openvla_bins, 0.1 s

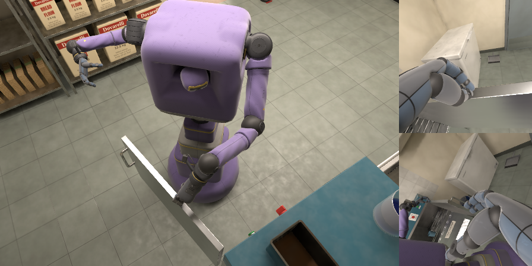R -500 -282 1308, 94 33 -12, -34 94 -9, 83, tips 17 -11 104, 26 92 107, 7 92 107. L -75 240 1026, -28 40 87, 44 -76 49, 0, tips 17 -36 105, 26 -44 106, 7 -44 106. Camera 2065, -3 -54 -84

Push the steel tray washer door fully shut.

128 128 128 128 128 128 255 128 128 128 128 128 128 128 128 128 112 133 129 128 129 130 0 128 128 128 128 128 128 128 128 128
